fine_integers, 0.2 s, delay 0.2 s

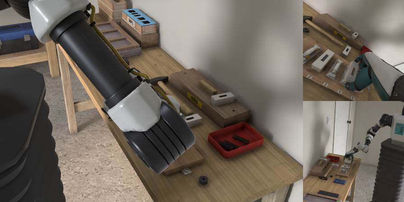R 227 -451 876, 9 -3 -100, 35 -94 6, 48, tips 15 5 124, 15 91 126, 6 45 64, -10 42 57, -21 41 52. Base. Camera -588 -323 1504, 83 -9 -55, -10 -99 1
22734,-45141,87573,30456,5504,1261,4821,1469,469,12447,1485,9129,12568,647,4451,6417,-972,4216,5717,-2147,4107,5191,0,0,0

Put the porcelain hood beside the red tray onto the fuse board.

22893,-45149,87479,30477,5636,1153,3204,1657,3630,12050,1684,6017,12292,647,4448,6418,-1071,4295,5695,-2133,4185,5180,1,1,1
